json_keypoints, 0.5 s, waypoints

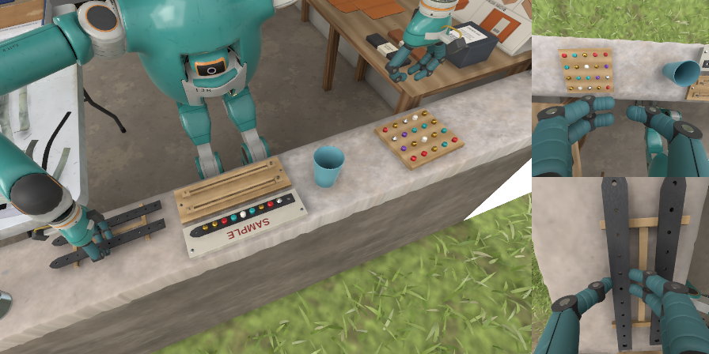R 495 -395 23, -2 0 -100, -100 -3 2, 20, tips 0 -18 145, 12 19 147, -12 19 147. L 486 367 246, 0 0 -100, 0 -100 0, 14, tips 0 16 130, 12 -15 131, -12 -15 131. Base. Camera 901 -101 679, -55 16 -82, 36 93 -5
{"right": {"points": [496.8, -394.9, 143.4, 515.0, -394.5, 23.1, 474.7, -395.6, 23.8], "thumb": [0.0, -18.3, 145.3], "index": [11.5, 19.0, 146.7], "middle": [-11.5, 19.2, 146.7]}, "left": {"points": [485.9, 367.3, 365.7, 485.8, 350.4, 245.7, 485.8, 384.2, 245.7], "thumb": [0.0, 16.0, 129.7], "index": [11.5, -14.9, 130.6], "middle": [-11.5, -14.9, 130.6]}, "base": [0.0, 0.0, 0.000]}

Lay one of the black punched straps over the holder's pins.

{"right": {"points": [494.6, -358.2, 187.0, 505.2, -358.0, 66.8, 479.9, -358.7, 67.3], "thumb": [0.0, 3.2, 135.1], "index": [11.5, 1.0, 139.7], "middle": [-11.5, 1.2, 139.7]}, "left": {"points": [485.8, 367.4, 365.7, 485.8, 350.6, 245.7, 485.8, 384.1, 245.7], "thumb": [0.0, 15.9, 129.8], "index": [11.5, -15.6, 130.6], "middle": [-11.5, -15.6, 130.6]}, "base": [-0.3, -0.2, 0.000]}
